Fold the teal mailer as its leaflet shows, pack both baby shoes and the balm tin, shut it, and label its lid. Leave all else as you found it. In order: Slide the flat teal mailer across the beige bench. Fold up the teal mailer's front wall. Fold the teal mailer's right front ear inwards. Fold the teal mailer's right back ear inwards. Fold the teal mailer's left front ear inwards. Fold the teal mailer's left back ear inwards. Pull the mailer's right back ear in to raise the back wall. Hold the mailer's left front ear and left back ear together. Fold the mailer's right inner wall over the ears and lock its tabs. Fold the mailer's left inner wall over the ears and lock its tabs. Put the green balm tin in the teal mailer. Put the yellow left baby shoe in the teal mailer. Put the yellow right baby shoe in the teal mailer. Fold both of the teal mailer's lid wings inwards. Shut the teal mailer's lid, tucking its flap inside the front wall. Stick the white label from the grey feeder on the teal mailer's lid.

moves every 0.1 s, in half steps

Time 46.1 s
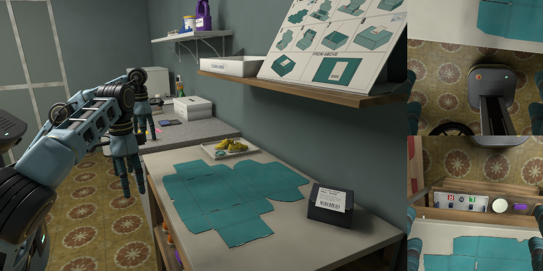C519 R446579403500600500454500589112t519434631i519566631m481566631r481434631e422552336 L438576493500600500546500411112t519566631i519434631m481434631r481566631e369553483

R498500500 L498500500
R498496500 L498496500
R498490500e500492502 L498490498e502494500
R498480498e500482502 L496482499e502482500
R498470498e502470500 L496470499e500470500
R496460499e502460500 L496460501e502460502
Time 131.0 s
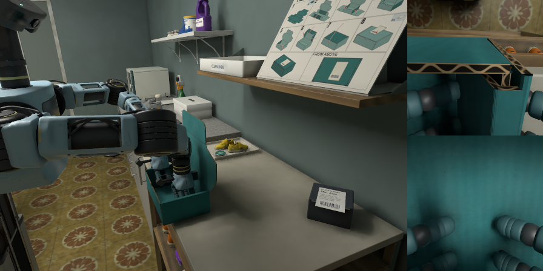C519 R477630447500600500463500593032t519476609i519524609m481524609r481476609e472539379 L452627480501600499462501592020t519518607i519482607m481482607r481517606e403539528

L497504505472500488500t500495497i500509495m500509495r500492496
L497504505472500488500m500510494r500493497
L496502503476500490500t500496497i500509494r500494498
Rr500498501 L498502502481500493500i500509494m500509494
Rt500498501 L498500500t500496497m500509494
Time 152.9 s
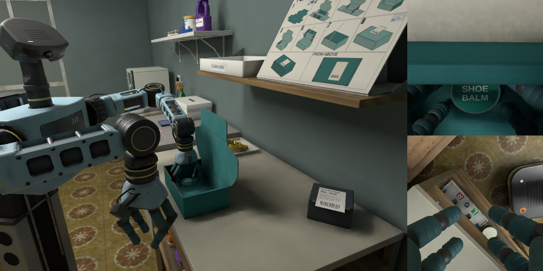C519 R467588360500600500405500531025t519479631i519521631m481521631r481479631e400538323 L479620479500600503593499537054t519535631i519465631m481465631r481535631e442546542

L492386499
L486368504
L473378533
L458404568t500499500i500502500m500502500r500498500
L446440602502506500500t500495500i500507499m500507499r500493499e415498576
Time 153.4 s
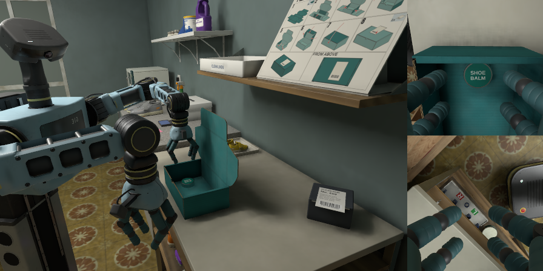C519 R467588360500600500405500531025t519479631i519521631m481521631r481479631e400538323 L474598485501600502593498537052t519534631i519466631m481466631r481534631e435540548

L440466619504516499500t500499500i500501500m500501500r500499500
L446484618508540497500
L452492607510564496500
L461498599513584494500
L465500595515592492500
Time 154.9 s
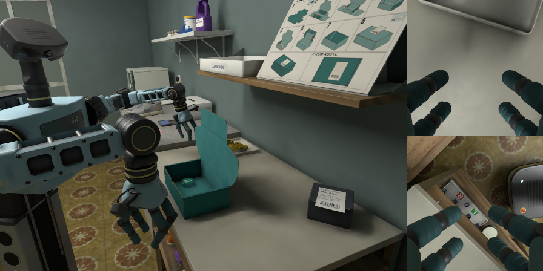C519 R467588360500600500405500531025t519479631i519521631m481521631r481479631e400537323 L481598547520598507555495417051t519534631i519466631m481467631r481533631e397555568

L623516585510534498500
L623516585510532496500
L622518580510528496500
L621522574508522497500
L609520557506514497500
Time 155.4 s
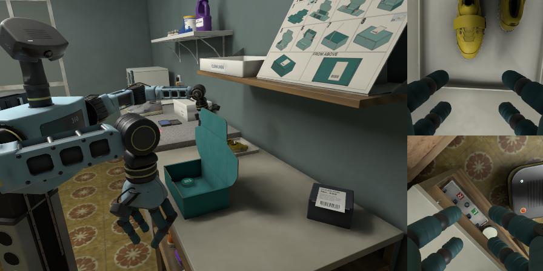C519 R467588360500600500405500531025t519479631i519521631m481521631r481479631e400537323 L506602564521598507537499407051t519534631i519466631m481467631r481533631e415548563

L590518540
L556512523503502495500
L528506510
hold
hold
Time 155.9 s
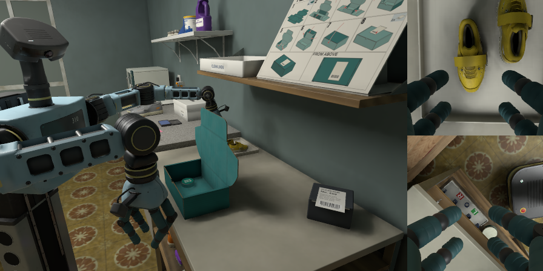C519 R467588360500600500405500531025t519479631i519521631m481521631r481479631e400537323 L516605568522597508535500406051t519534631i519466631m481467631r481533631e427547557

hold
hold
hold
L529510516502494498500
L552524532502490498500
L553552530502490498500
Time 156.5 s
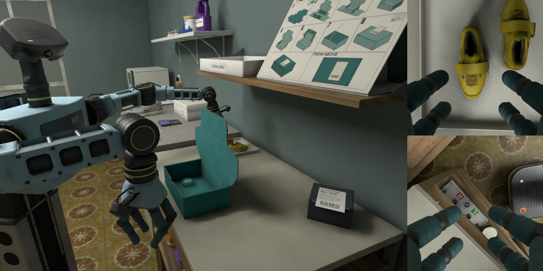C519 R467588360500600500405500531025t519479631i519521631m481521631r481479631e400537323 L519606570523597509537500407051t519534631i519466631m481467631r481533631e431548554

L533572517
L513576506
L503562504
L498538502
hold
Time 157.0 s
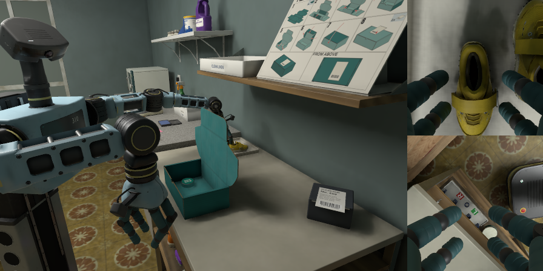C519 R467588360500600500405500531025t519479631i519521631m481521631r481479631e400537323 L524619573523597510540500408051t519534631i519466631m481467631r481533631e438554547

hold
Lt500495500i500505500m500505500r500495500
hold
Li500505500m500505500r500495500
Lt500496500i500505500m500505500r500495500
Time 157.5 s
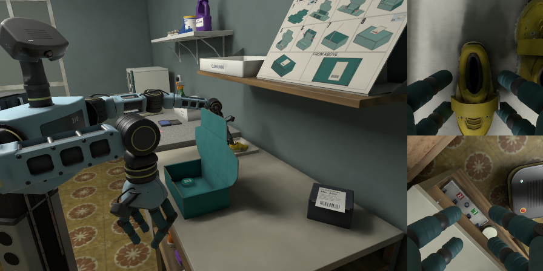C519 R467588360500600500405500531025t519479631i519521631m481521631r481479631e400537323 L524620573523597510540500408042t519529631i519471631m481470631r481530631e438554547

Lt500496500i500505500m500505500r500495500
Lt500496500i500505500m500500501r500495500
Lt500496500i500505500m500499500r500501500
Lt500496501i500505500r500501500
Lt500496500i500505500
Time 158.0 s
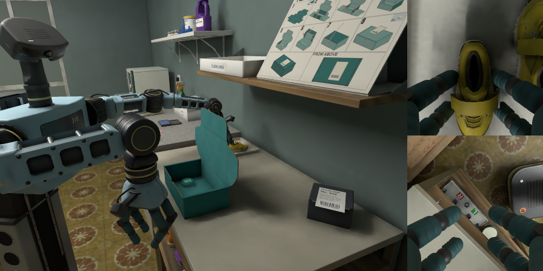C519 R467588360500600500405500531025t519479631i519521631m481521631r481479631e400537323 L524620573523597510540500408030t519523631i519477631m481471631r481528631e438554547

Lt500496500i500501500
Lt500498499i500505499m500506499r500495499
Lt500495498i500510497m500511498r500489498
Lt500492497i500515495m500515496r500486496
Lm500513497r500487497
Lm500512497
Li500513496
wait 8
L495496497
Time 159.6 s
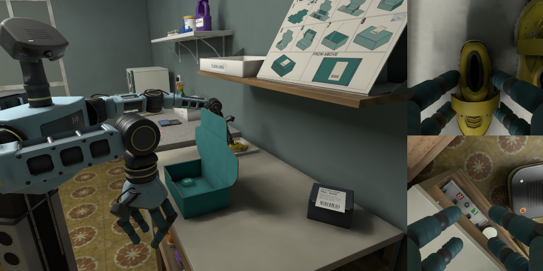C519 R467588360500600500405500531025t519479631i519521631m481521631r481479631e400537323 L524620573523597510540500408026t519522630i519479631m481474631r481526631e438554547

hold
hold
hold
L493472497
L485444494
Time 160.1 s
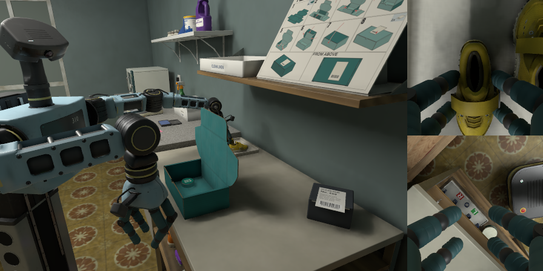C519 R467588360500600500405500531025t519479631i519521631m481521631r481479631e400537323 L524618573523597510540500408026t519522630i519479631m481474631r481526631e437553548

L469412483
L447400470e436454553
L419414448
L395442430498502502500
L379466418
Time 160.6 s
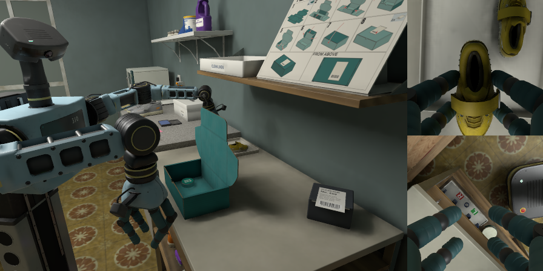C519 R467588360500600500405500531025t519479631i519521631m481521631r481479631e400537323 L510603564524597511539500408026t519522630i519479631m481474631r481526631e423547559

L375476413497502505500
L373478413497502505500
L373480413
L373480413497502505500
L372480411497502507500
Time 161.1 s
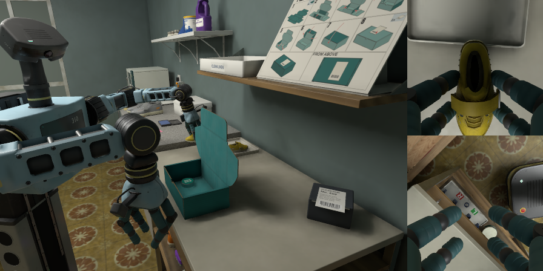C519 R467588360500600500405500531025t519479631i519521631m481521631r481479631e400537323 L485598547523597509538500408026t519522630i519479631m481474631r481526631e402553567

L374480411
L376482409497502507500e446532505
L392484398
L416488382
L456492367499502504500
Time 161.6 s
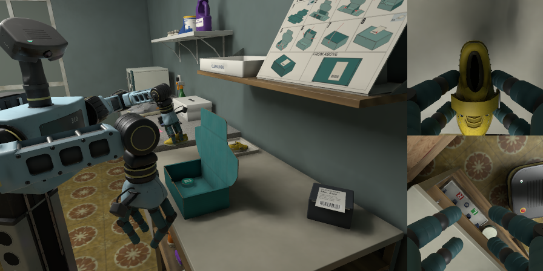C519 R467588360500600500405500531025t519479631i519521631m481521631r481479631e400537323 L463595526521597508537500407026t519522630i519479631m481474631r481526631e393558569

L495498359
L525502354
L539504352
L545504353e648422424
L549504352
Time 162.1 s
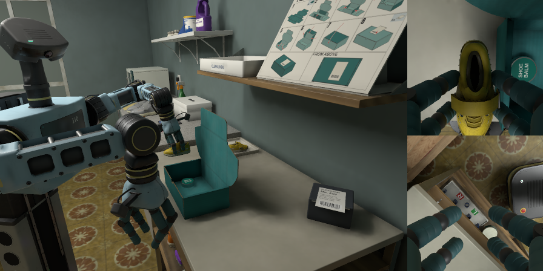C519 R467588360500600500405500531025t519479631i519521631m481521631r481479631e400537323 L469595497519598509537501407026t519522630i519479631m481474631r481526631e419544561

L551502354497500496500
L554502356499500496500
L556502355499500494500
L558504355
L556508355499502494500
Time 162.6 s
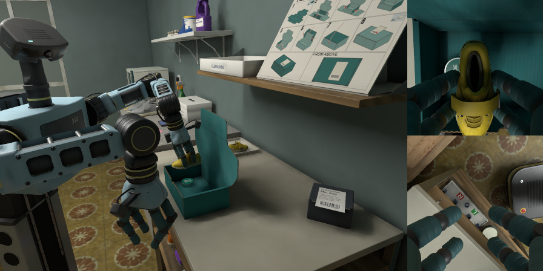C519 R467588360500600500405500531025t519479631i519521631m481521631r481479631e400537323 L481596468521597510537501407026t519522630i519479631m481474631r481526631e443534538

L555518362e565496364
L546550383499502494500
L536584411
L522604448
L510604476
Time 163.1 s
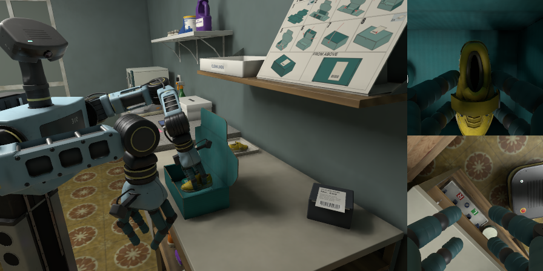C519 R467588360500600500405500531025t519479631i519521631m481521631r481479631e400537323 L490609448523597510537501407026t519522630i519479631m481474631r481526631e453538515

L503588495
L500568500
L498540502
L498520500
hold
